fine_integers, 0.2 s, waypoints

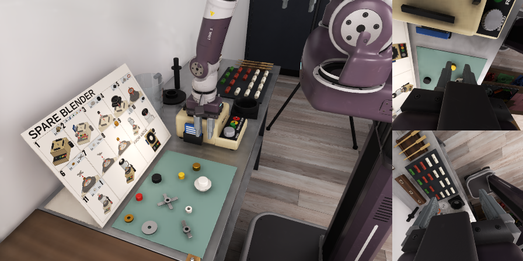R 208 -476 370, 0 0 -100, -97 25 0, 94. L 388 109 110, -1 -1 -100, -100 -1 1, 28. Base. Camera 156 784 632, 29 -76 -58, -93 -35 -1
20847,-47568,36969,19251,-24826,90,9400,38820,10933,11029,22243,-21997,-76,2774,0,0,0

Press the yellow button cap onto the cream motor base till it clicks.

20830,-47537,36977,19245,-24818,99,9400,40432,15598,8425,22323,-22056,-104,2774,0,10,1
